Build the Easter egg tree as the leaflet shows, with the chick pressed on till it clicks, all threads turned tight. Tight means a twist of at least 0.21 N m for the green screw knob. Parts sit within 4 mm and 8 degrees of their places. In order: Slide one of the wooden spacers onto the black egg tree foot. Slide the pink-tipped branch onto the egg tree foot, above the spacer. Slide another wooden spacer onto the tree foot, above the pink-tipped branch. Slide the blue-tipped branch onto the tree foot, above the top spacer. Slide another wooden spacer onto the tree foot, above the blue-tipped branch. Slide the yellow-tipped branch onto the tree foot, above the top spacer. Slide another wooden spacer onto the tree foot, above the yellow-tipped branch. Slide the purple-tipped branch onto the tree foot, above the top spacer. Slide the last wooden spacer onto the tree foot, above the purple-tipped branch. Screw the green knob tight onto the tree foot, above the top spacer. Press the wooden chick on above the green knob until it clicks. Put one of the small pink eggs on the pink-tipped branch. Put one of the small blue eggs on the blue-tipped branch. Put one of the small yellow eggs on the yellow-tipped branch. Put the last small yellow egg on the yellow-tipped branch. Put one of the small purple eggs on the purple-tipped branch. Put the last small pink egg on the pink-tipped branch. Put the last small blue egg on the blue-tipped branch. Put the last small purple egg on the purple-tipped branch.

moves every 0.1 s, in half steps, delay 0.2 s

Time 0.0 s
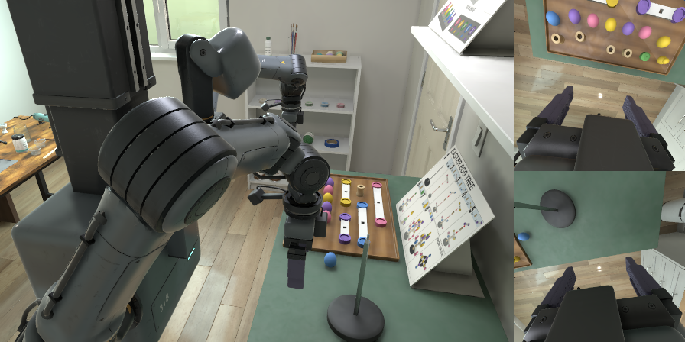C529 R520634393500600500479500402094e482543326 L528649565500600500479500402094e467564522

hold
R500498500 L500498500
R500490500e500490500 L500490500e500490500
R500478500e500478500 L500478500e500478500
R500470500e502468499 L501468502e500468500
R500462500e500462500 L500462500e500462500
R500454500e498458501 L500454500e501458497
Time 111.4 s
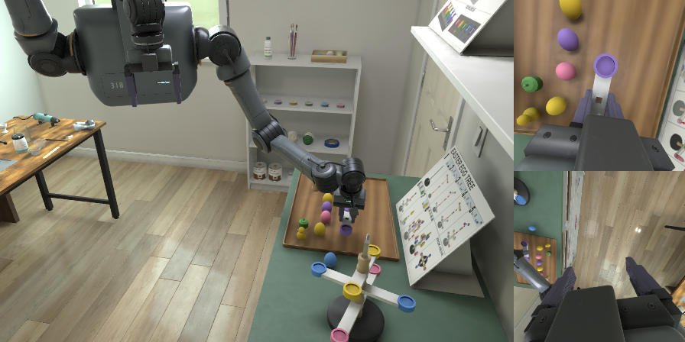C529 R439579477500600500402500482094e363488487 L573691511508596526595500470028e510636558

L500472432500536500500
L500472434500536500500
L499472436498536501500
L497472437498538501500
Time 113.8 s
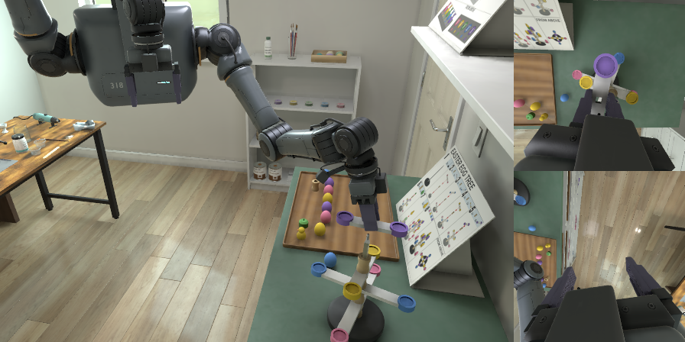C529 R439579477500600500402500482094e363487487 L564635427525596489458500409028e514619507

L491494478499510498500
L496500489500506500500
hold
L500500500
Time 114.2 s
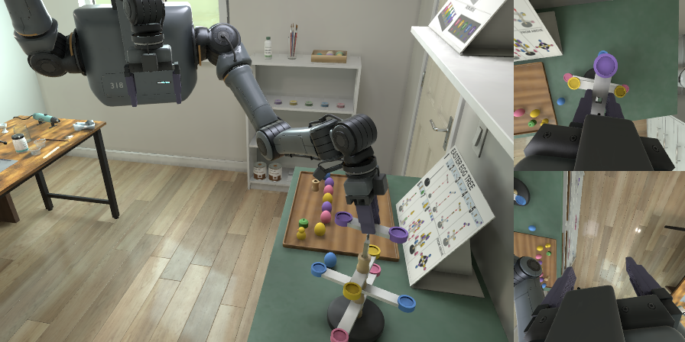C529 R439579477500600500402500482094e363487487 L562633421524596486449500414028e513617503

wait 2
L499502503
L499506503
L499514503500498500500
L499522503
L499528503
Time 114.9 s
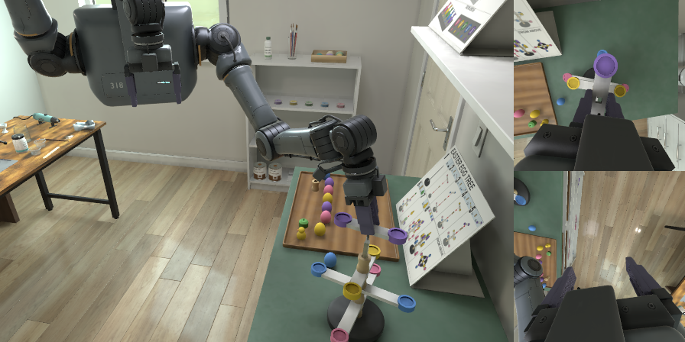C529 R439579477500600500402500482094e363487487 L562634421524596486449500414028e512617504

L499528503
L500522500
L500518500
L500520500
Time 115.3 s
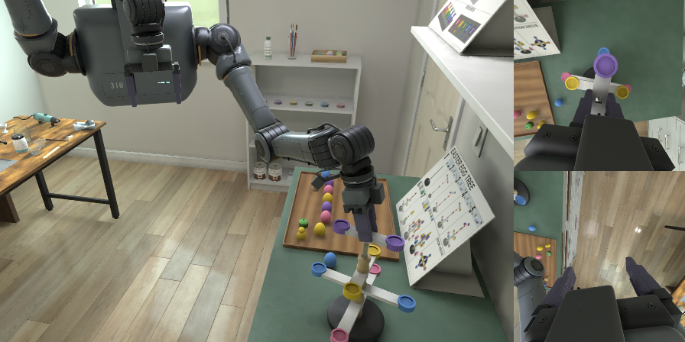C529 R439579477500600500402500482094e363487487 L562640422524596486449500414028e511619506

L498528501
L498542501
L498548501
L498536501
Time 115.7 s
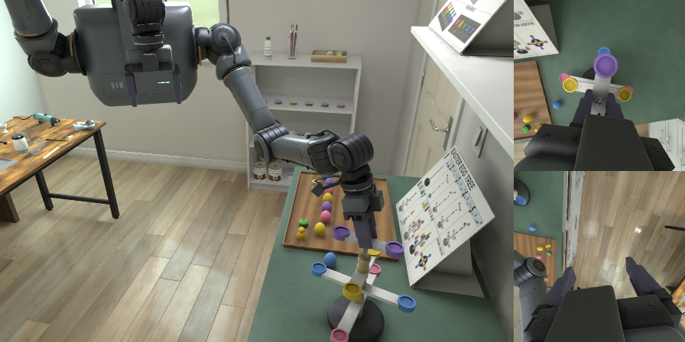C529 R439579477500600500402500482094e363487487 L562645421524596486449500414028e510621507

L497520499500500500514
hold
L498504501
hold
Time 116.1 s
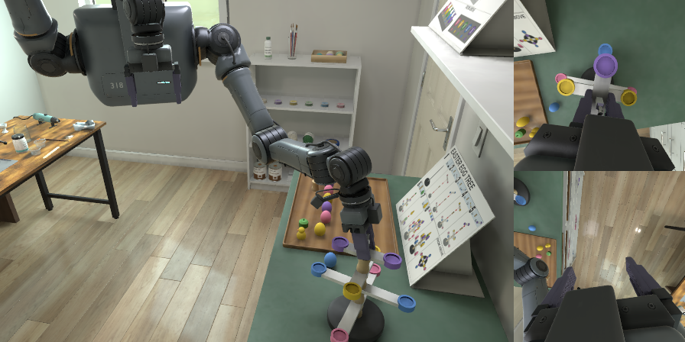C529 R439579477500600500402500482094e363487487 L562652421524596486449500414028e509622508

hold
hold
hold
hold
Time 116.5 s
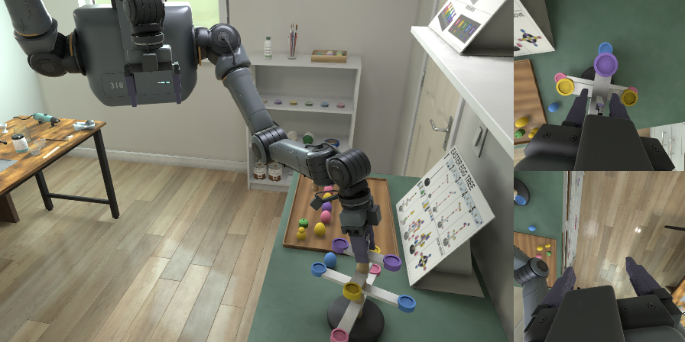C529 R439579477500600500402500482094e363487487 L562652422524596486449500414042e509622508

L495494504
L486488509
L476482520
L470476533500496500500
